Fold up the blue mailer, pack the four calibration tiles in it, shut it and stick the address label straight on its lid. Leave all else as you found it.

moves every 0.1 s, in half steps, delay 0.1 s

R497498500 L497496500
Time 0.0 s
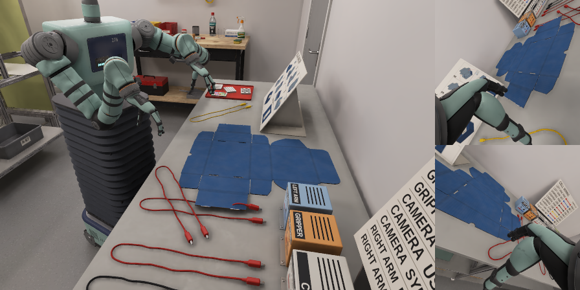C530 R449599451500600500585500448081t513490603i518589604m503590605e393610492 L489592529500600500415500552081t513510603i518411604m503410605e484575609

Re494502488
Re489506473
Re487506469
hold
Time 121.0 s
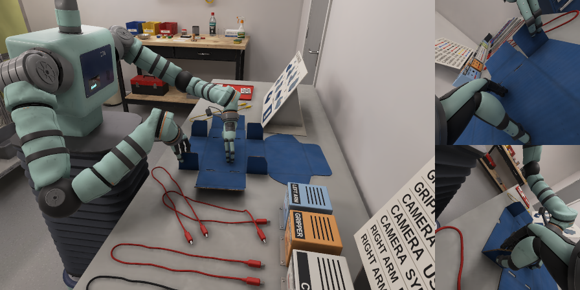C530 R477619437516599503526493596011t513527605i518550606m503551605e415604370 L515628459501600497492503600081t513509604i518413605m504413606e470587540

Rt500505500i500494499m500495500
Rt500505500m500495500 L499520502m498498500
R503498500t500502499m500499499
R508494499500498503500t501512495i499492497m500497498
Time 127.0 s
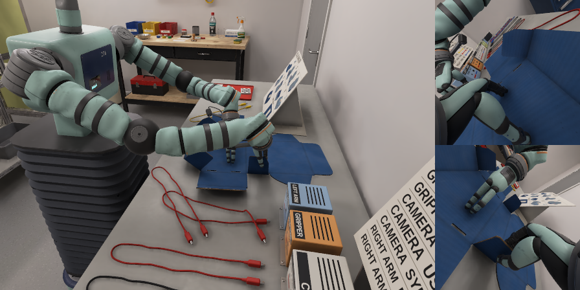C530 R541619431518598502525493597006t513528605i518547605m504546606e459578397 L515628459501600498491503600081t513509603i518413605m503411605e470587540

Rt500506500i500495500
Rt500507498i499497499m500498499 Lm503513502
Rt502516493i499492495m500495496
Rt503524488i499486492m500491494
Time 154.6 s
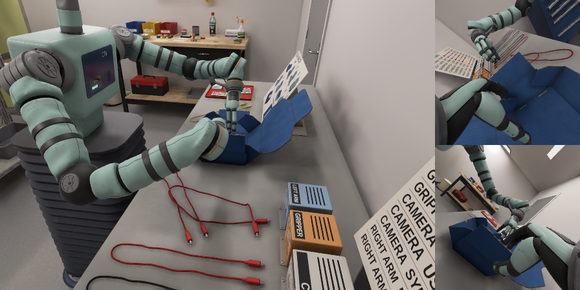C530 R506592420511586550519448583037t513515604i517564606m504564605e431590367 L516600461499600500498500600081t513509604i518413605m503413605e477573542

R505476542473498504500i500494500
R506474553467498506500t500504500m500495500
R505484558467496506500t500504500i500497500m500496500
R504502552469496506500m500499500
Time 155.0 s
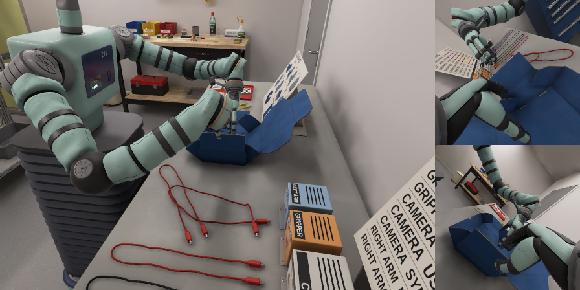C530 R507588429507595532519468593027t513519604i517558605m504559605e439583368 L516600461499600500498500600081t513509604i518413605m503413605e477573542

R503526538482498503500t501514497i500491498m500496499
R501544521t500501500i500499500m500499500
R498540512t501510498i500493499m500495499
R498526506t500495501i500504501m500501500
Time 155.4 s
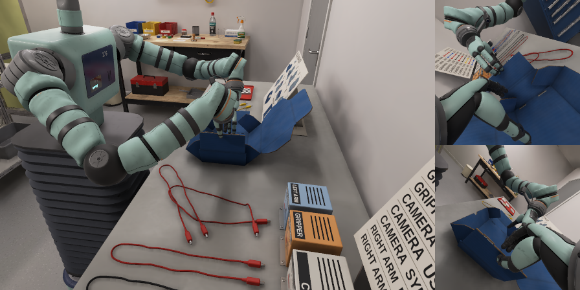C530 R508596435504598521519479596016t513526603i517553605m504556605e444581372 L516601461499600500498500600081t513509604i518413605m503413605e477573542

R499512504
Rm500502501
hold
Rt500502500i500497500m500498500
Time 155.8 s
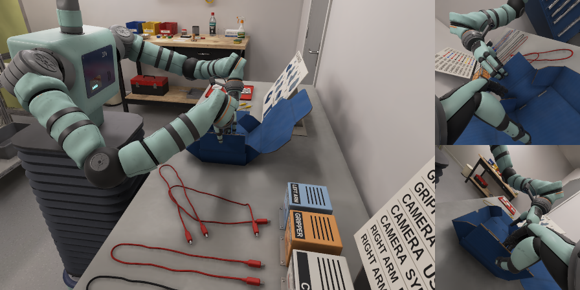C530 R509598436504598521518478596021t513523604i517556605m504557605e444583373 L516600461499600500498500600081t513509604i518413605m503413605e477573542

Rt500504500i500495500m500495500
Ri500495500
Rt500503500i500495500m500495500
Rt499503500i500495500m500495500
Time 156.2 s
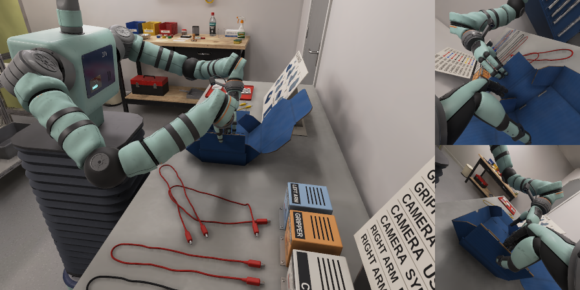C530 R509598436504598521518478596013t513526604i517551605m504552605e444583373 L516601461499600500498500600081t513509604i518413605m503413605e477573542

Ri500495500m500495500
Rt500503501i500494500m500495500
Rt500503501i500494500m500495500
Rt500504500m500495500
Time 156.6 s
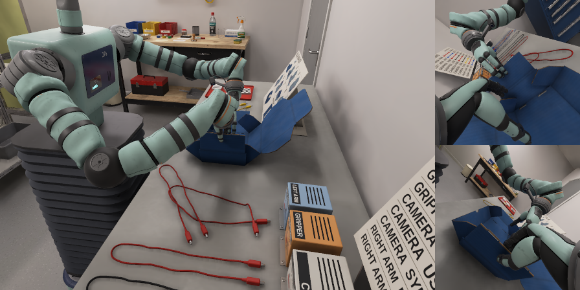C530 R509598436504598521518478596004t513529605i517546606m504546605e444583373 L516601461499600500498500600081t513509604i518413605m503413605e477573542

Rt500506500
Rt501508498i500495498m500498499
Rt502520492i499487494m500495496
Rt504530484i498480489m500491494
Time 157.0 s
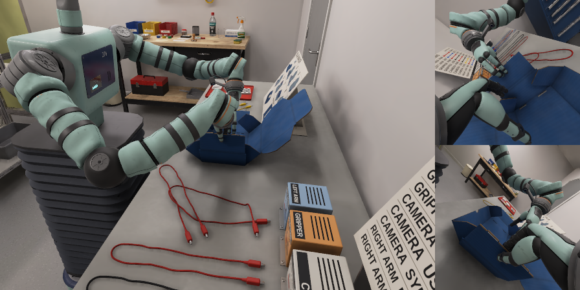C530 R509598436504598521518478596000t513531605i518543606m504544606e444583373 L516601461499600500498500600081t513509604i518413605m503413605e477573542

Rt504532482i497478488m500489494
R496496499t504532482i496478488m501489494
R495496493
R495498483 L497500503
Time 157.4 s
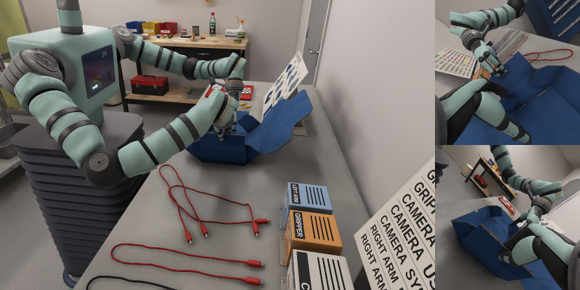C530 R508598436504598521518478596000t512533604i518542605m502543605e443583373 L516601461499600500498500600081t513509604i518413605m503413605e477573542

R494498469i497477487 L497522510
R490496461e487502487 L495548516
R490496464 L494570513
R494496472 L496582505
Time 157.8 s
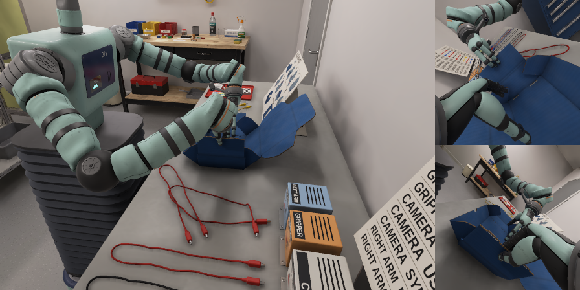C530 R507598429504598521518478596000t512533604i518542605m503544605e441583370 L516608463499600500498500600081t513509604i518413605m503413605e475577544

R497498482 L497580503
R496498489 L497572500
L497554500
L497536500
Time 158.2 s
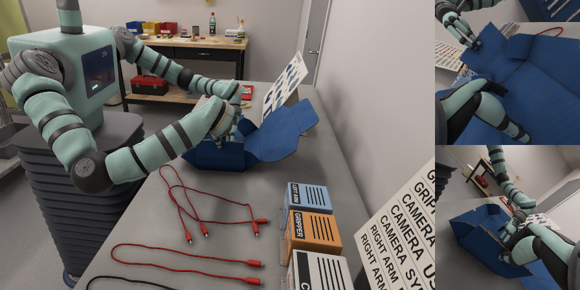C530 R507599425504598521518478596000t512533604i518542605m503544605e439583368 L516627464499600500498500600081t513509604i518413605m503413605e470587542

R499496502 L497522503
R499496502 L497518503m500499500
L499518502
hold
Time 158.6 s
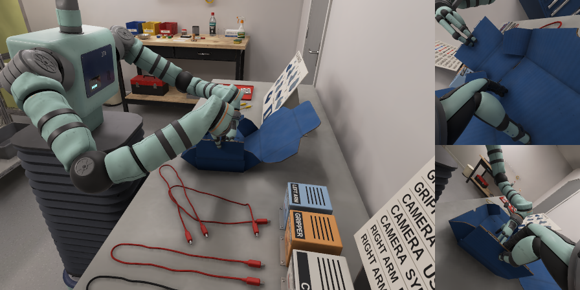C530 R506598425504598521518478596000t512533604i518542605m503544605e439583368 L516628464500600498498502600081t513509604i518413605m503413604e469588541

Lm500499502
hold
L497518503
Lt500498500
R499496502497500500500t507534480i497476486m501487493
R501496508486494502500t508536478i497474485m501486492 Lt500498501m500498502
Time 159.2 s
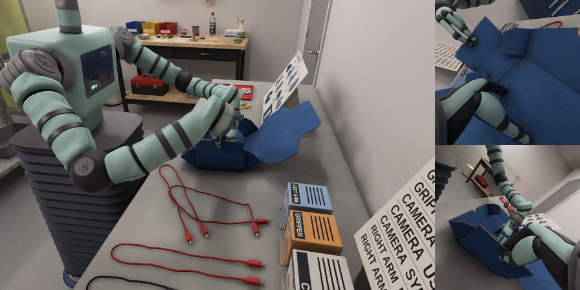C530 R507599425504598521518478596000t512533604i518542605m503544605e439583368 L516628463500600497498503600081t513510603i518413605m504413604e469588541

R502496517473490504500t508536477i497474484 Lt500497501
R500502513464492507500
R501512506459496506500 Lt500497501
R498522496459500506500 Lt500497501m499498502
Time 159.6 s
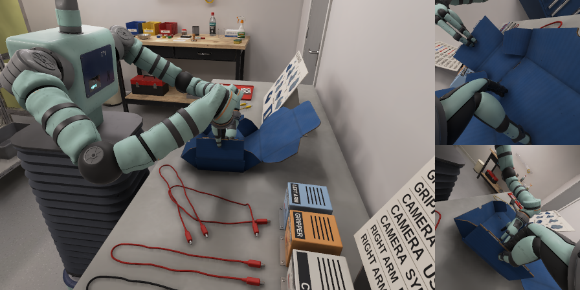C530 R507599427501600504514496599000t512533605i517541605m504543605e445577370 L516628464500600497498503600081t513510603i518413605m504413605e469588541

R499530489462500505500 Lt500497501
R497538485469500503500
R498544483475500503500
R499548489476500504500 Lm500498502
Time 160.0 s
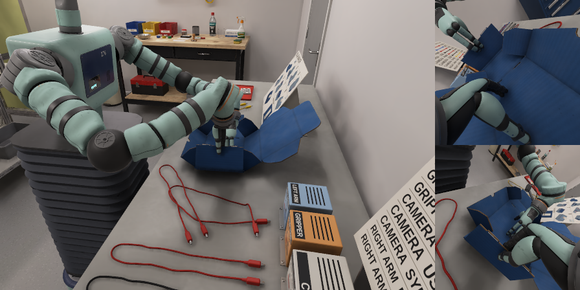C530 R506605424497597477514523596000t513533605i517541605m504542605e449572372 L516628464500600497498503600081t512509604i518413605m503413605e469588541

R498548496476500504500
R501544506473500504500
R502540514471500505500
R502532520468500505500 Lt501497500
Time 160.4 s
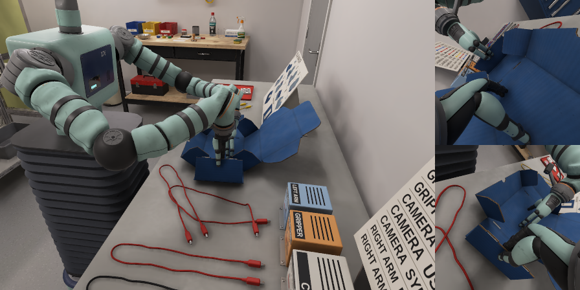C530 R506615423494591460513541590000t513532605i517541605m504542605e451573376 L516628464500600497498503600081t513509604i518413605m504413606e469588542

R502524522466500504500 Lm499497501
R502522520469500503500
R502520517473500504500
R500514510483500502500
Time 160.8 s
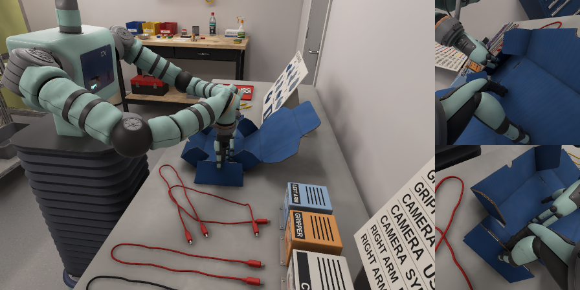C530 R507620427492579439511562578000t513532605i517541605m504542605e458571386 L516628464500600497498503600081t513508603i518413605m504412606e469588541

R499506502 Lt501498500
R498490486520500498500e483514473 Lm499499501
R495474471542500495500 Lt501496500
R494466459555500493500
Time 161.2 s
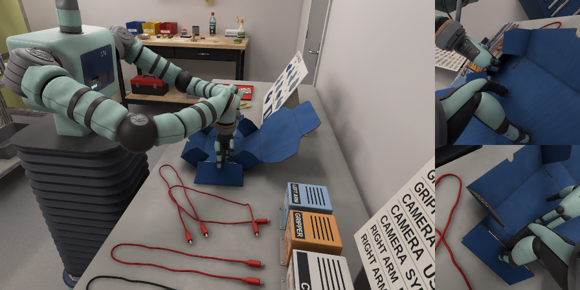C530 R507621427491577437511563577000t513533604i517541605m504542605e458572387 L516628464500600497498503600081t513508603i518413605m504412606e469588541

R494464454560500492500
R495464458559500494500 Lt501496501m499500501
R496468466552500493500
R498478478535500495500
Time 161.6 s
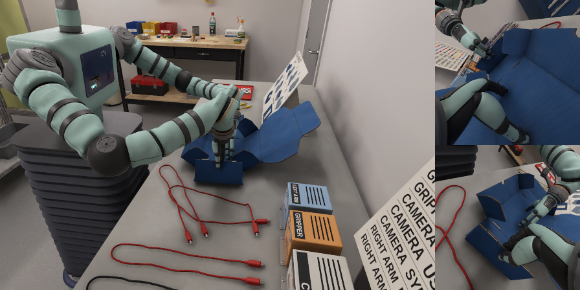C530 R506614420497597475513526596000t513533604i517541605m504542605e447576371 L516628464500600497498503600081t513508603i518413605m504411605e469588541

R499486489517500498500t505530484i498480489m500491494 Lt501495501m499500501
R500492497506500499500t502511496i499493497m500497498
Rt500499500i500501500m500501500
Rt500499500i500501500
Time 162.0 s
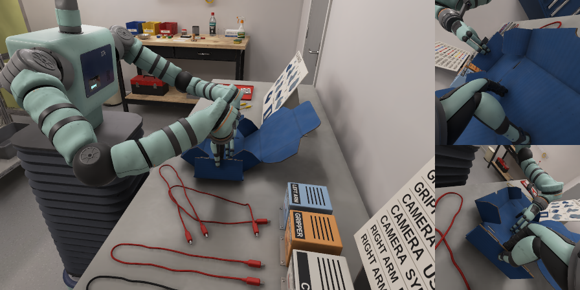C530 R506610418499600491514509599000t513532605i517542605m505543605e442578367 L516628464500600498498502600081t513509603i518413605m504412605e469588541

Rt500499500i500502500m500502500
Rt500499500i500502500m500502500
R501500498t501496500i500507500m500506500
Rt501490499i500513500m500511500
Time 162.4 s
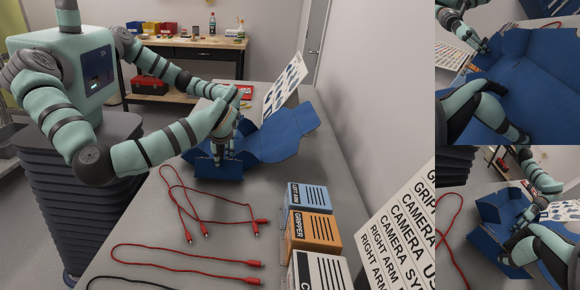C530 R506610418499600491514509599002t512529605i517544605m505545605e442578367 L516628464500600498498502600081t513509603i518413605m504412605e469588541

Rt500489499i500513500m499512500 Lm499501501
Rt500493500
Rm499505500
hold
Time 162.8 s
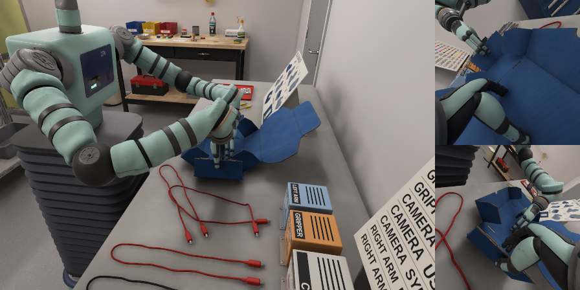C530 R506610418499600491514509599025t513520604i517557605m504557605e442578367 L516628464500600498498502600081t513509603i518413605m504412605e469588541

Rt500501500
Lm499501502
R500492500501500498500
R500462500503502493500
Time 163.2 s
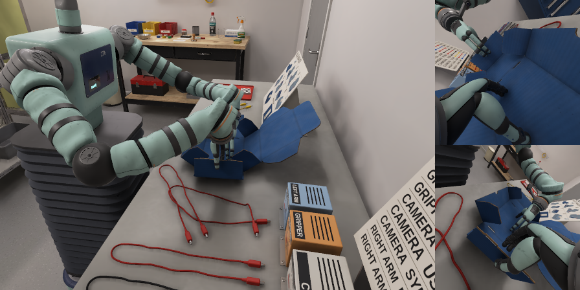C530 R506610418499600491514509599026t513520605i517558605m503559605e442578367 L516628464500600498498502600081t513509603i518413605m504412605e469588541

R501432498506502487500 Lm499502502
R512424507505502484500
R529434521507504482500e517490511
R550460533508504481500
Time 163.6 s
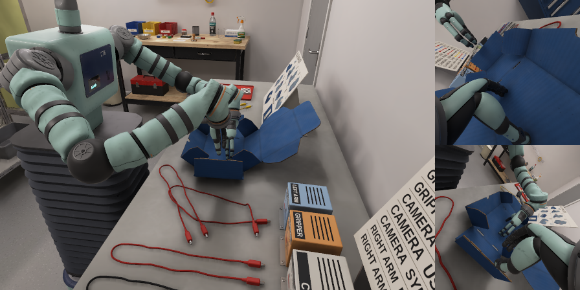C530 R508597420510599494516504599026t513520605i517558605m503559605e442574365 L516628464500600498498502600081t513509603i518413605m503412605e469588541

R566484543508504481500 Lm499502502
R570498546507504482500 Lm499502503
R566500546505502484500
R554500535506502487500
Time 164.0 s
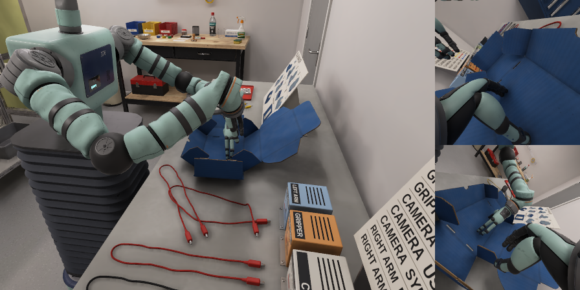C530 R522593429523597499519496598026t513520605i517558605m503559605e449575374 L516628464500600497499503600081t513509603i518413605m503412605e469588541

R537500524503502490500
R520500511
hold
R503500500 Lm499502501
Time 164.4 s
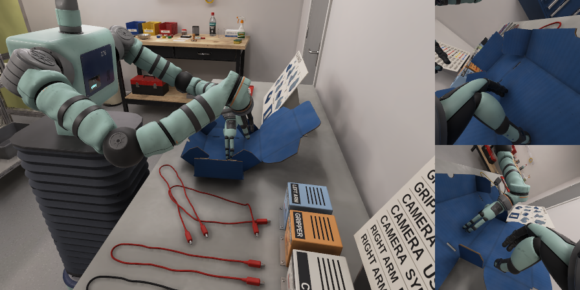C530 R529593434528596501519494598026t513520605i517558605m503559605e453576381 L516628464500600497499503600081t513508603i518413605m503412606e469588541

hold
R501500498501500498500
Lm499503501
hold
hold
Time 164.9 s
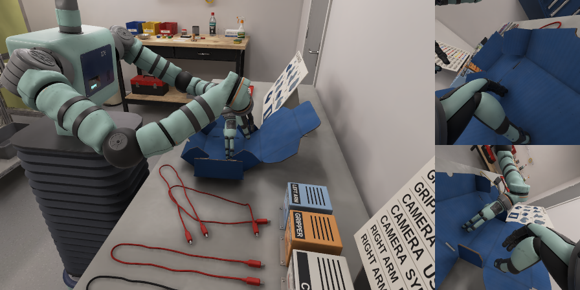C530 R529593434529596501519493598026t513520605i517558605m503559605e453576381 L516628464500600497498503600081t513509603i518413605m503412605e469588541

hold
R501500498
R503502497
hold
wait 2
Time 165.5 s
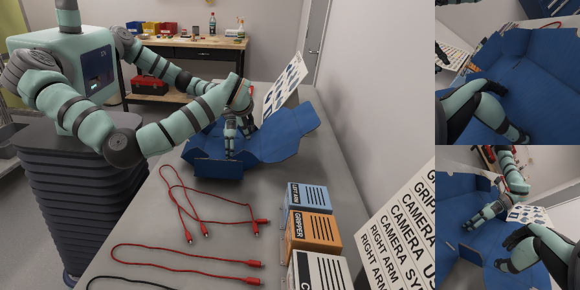C530 R529594434529596501519493598026t513520605i517558605m503559605e453576381 L516628464500600498498502600081t513509603i518413605m503412605e469588541

Lm499503502
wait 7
Lm499504503
hold
hold
hold
hold
hold
Lm499504501
R501504498t500503500i500497500m500496500
R503516497500500503500t501507499i500495499m500498500
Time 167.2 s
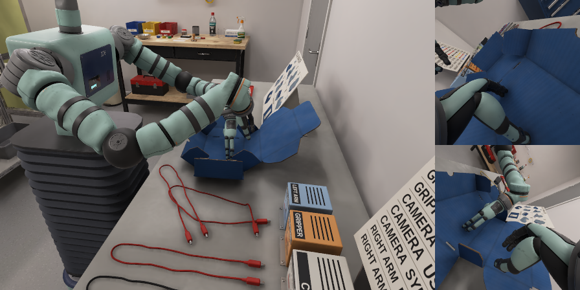C530 R529594434529596501519493598026t513520605i517558605m503559605e453576381 L516628464500600497499503600081t513509603i518413605m503412605e469588541

R503532497499500504500t500502500i500498500m500499500
R501548498498500506500t500504499i500497499m500499500
R500558497498500506500t501511497i500492498m500496499
R500560497t500501500i500499500m500499500
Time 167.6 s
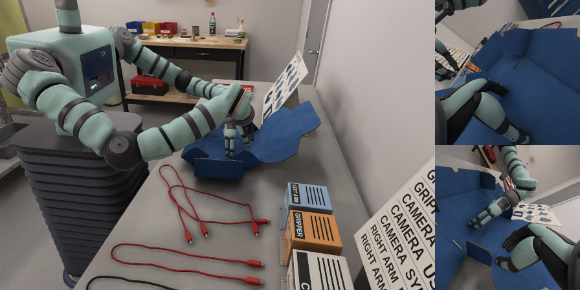C530 R529602433525597500519494598018t513525604i517554605m503556605e452578382 L516628464500600498499502600081t513509603i518413605m503412605e469588541

R500554500t499496501i500503501
R500540500m500501501
R501524498t500502501i500497501m500496501
R500510500
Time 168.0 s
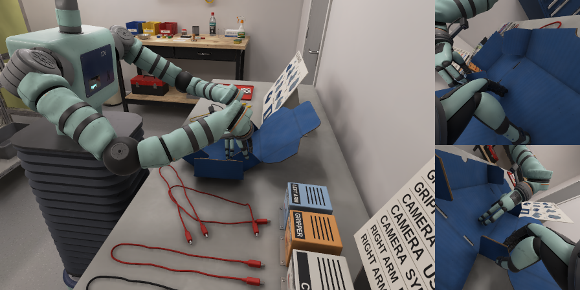C530 R529613433525597500519495598018t513524604i517555605m503555605e450583384 L516628464500600498499502600081t513509603i518413605m503412605e469588541

Rt500505500i500494500m500494500
Rt500506500i500493500m500494500
Ri500493500m500494500
Rt500505500i500493500m500494500
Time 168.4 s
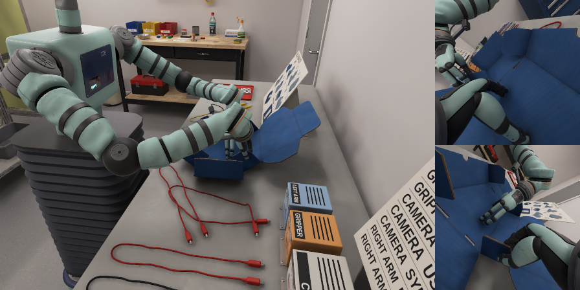C530 R529613433525597500519495598005t513530605i517547606m503548606e450584384 L516628464500600498499502600081t513509603i518413605m503412605e469588541

Rt500505500m500494499
Rt501509497i500493497m500496498 Lm499504502
Rt502520491i499489495m501494496
Rt504529485i498484492m501492495
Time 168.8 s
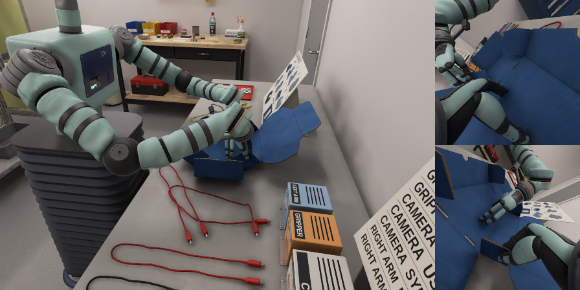C530 R529613433525597500519495598000t512532605i518541605m503545606e450584384 L516628464500600497499503600081t513509603i518413605m503412605e469588541

R497498500
R487498503500498500500t504527486
R478498505500496497500m500492495
R471500505499494494500
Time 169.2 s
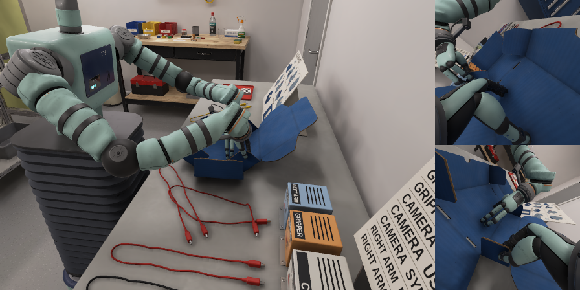C530 R527613434525597500518495598000t513534604i519542606m504545605e449584383 L516628464500600497499503600081t513509603i518413605m503412605e469588541

R466504504499494494500 Lm499504503
R465508502500492497500
R465512502500492497500
R469516501500494497500i497483491m500493497
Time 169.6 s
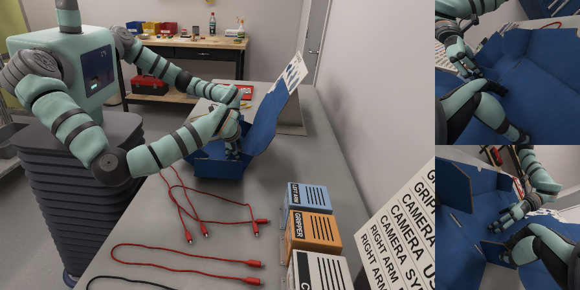C530 R520615435530595501513495599000t512534604i519543606m504544604e444588380 L516628464500600497499503600081t513508603i518413605m504413606e469588541

R474518500500494497500
R479516501500494497500
R486512502 L499510502t501497501i500498500m499502502
Rt507525487i498482491 L499492502t501498500m499501501
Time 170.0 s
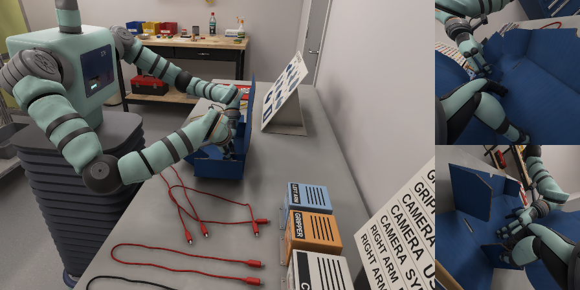C530 R515618435533594502509495599000t511534604i518543606m503544604e440592377 L516628464500600497499503600081t513508603i518413605m503412606e469588541

L500466500498492509500t500489503i500508501m500505500
L502436504480476522500t499485502i500514501m500509499
L501420508466464532500t499485501i500513501m501508499
R497502500 L501418508463462537500t500492499i500510499m500509499
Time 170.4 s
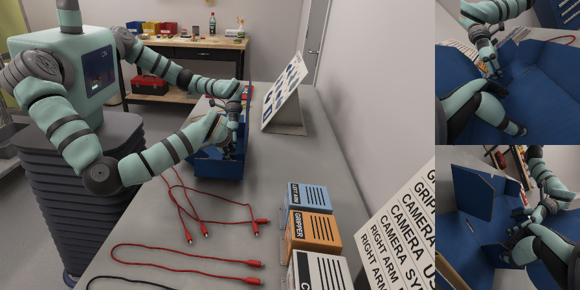C530 R515618435533594502509495599000t511534604i517543606m503545604e439592377 L516619464490599487486512598063t513496605i518423606m503419606e470587544

L497424513460460537500t500494499i500511500m500511499e479516532
L488438524459460539500t500493500i500511500m500511500
L477454538457460537500t500490500i500512500m500512500
L465474554458460536500t500490500i500512500m500512500
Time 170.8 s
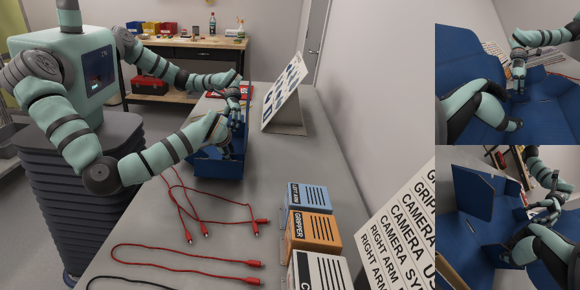C530 R515618435533594502509495599000t511534604i517543606m503545604e439592377 L514604467473584454452530583041t513487605i518435606m503431605e465590553

L456490565459460539500t500490500i500512500m500512500
L452496569459460539500t500490500i500506500m500512500
L449496569457460537500t500496500i500504500m500505500
L448498568458462536500t500496500i500502500m500505500
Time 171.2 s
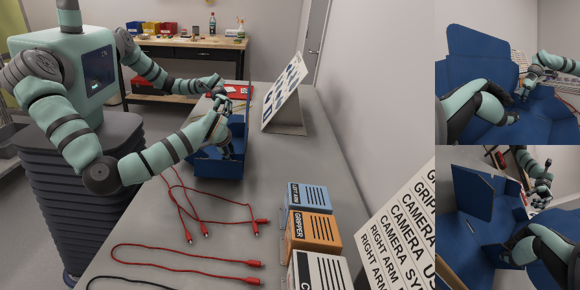C530 R515618435533594502509495599000t511534604i517543606m503545604e439592377 L505601480473557423422533553016t513475605i518447606m503446606e446600568

Rt507525487i499481490m501494498 L450500562458462536500t500492498i500507498m500503499
L457502550458462536500t500498500i500501500m500502500e383536508
L466510539466468529500e404530495
L475524528482484516500e435520491
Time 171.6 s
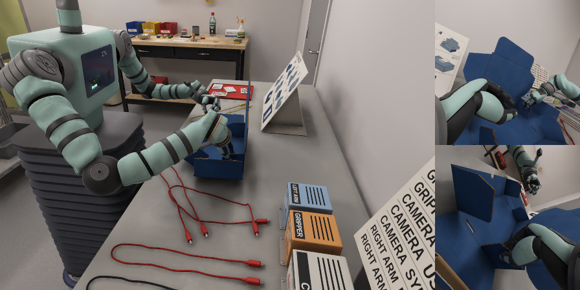C530 R515618435533594502509495599000t512534604i517543606m503545605e439592377 L496601492487526404404521519008t513470604i518451605m503449605e420608575

L483526517i500499500e463512491
L491516508
L495504503
hold
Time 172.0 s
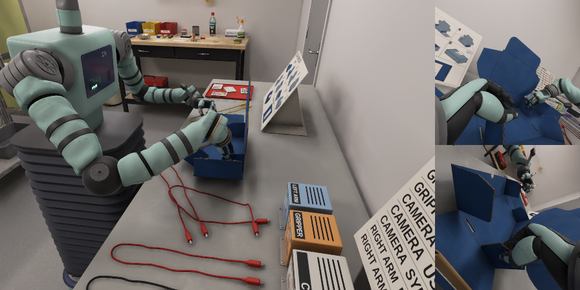C530 R515618435533594502509495599000t512534604i517543606m503545605e439592377 L493605495490520403402518514010t513472605i518449605m503449606e410611573

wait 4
L500498497
Rt508525487
hold
hold
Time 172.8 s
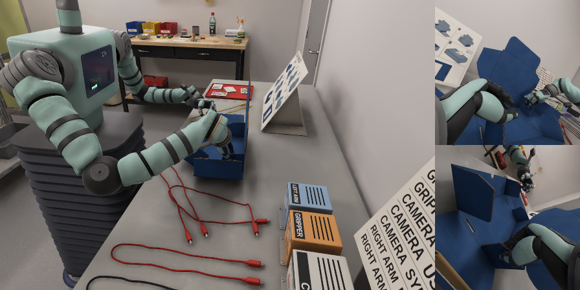C530 R515618435533594502509495599000t512534604i517543606m503545605e439592377 L493605495490520403403518514011t513472605i518449605m503449606e410611573

L501506498
L504514498
L504516498
L506512499
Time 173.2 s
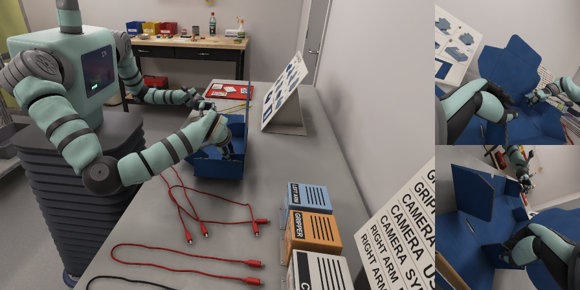C530 R515618435533594502509495599000t512534604i517543606m503545605e439592377 L494608495490520403403518514011t513472605i518449605m503449606e410612572

L514506498
L525500497
L531498497
L532500495
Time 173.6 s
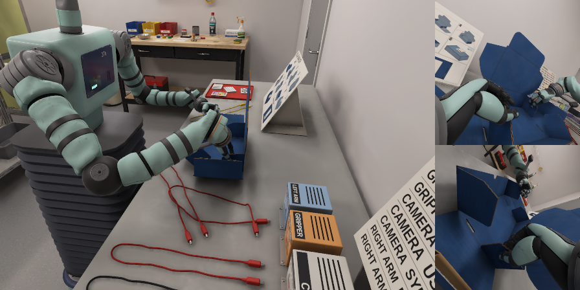C530 R515618435533594502509495599000t512534604i517543606m503545605e439592377 L498609495490520403403518514011t514472605i518449605m503449606e413612570

L532502495t497500499
L534504496
L532508495t496500499
L531512497
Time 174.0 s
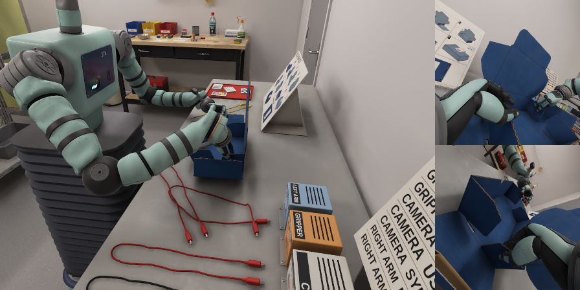C530 R515618435533594502509495599000t512534604i517543606m503545605e439592377 L506610494489520403403517514010t515472604i518449605m503449606e420612568

L528516497t495501500
L525516497
L515512497502498507500t494502501
L506506499503496513500t494503501
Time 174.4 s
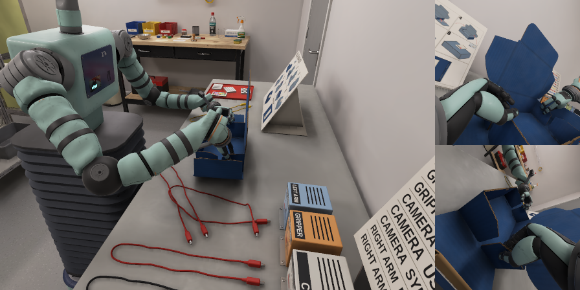C530 R515618435533594502509495599000t512534604i517543606m503545605e439592377 L512613493489520403402517514009t515471604i518449605m503449605e425613564

L502508501501498508500t494503500
L500512500
Lt495503500m499496501
Lm499495501
